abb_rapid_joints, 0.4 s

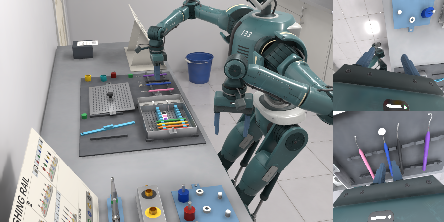R joints 98 65 -106 113 -90 80 -133, 411 -294 63, 0 1 -100, 1 -100 -1, 20. L joints 135 101 -115 122 -86 111 -86, 293 442 173, 0 0 -100, 94 -34 0, 75. Torso joints 392. Base. Camera 661 1443 785, -15 -88 -46, -99 17 -1
T_ROB_R: MoveAbsJ [97.7,64.7,-106.2,113.1,-90.2,80.2,-132.6], vmax, fine, tool0;
T_ROB_R: g_MoveTo 19.6;
T_ROB_L: MoveAbsJ [134.9,100.5,-114.8,121.9,-85.9,110.5,-86.0], vmax, fine, tool0;
T_ROB_L: g_MoveTo 75.2;
Set_torso [392.3];
Set_base [0.0,0.0,0.0];

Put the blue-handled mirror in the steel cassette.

T_ROB_R: MoveAbsJ [96.9,64.7,-106.2,113.0,-91.0,79.7,-132.5], vmax, fine, tool0;
T_ROB_L: MoveAbsJ [134.8,100.7,-115.0,122.0,-86.1,110.3,-86.0], vmax, fine, tool0;
Set_torso [393.9];
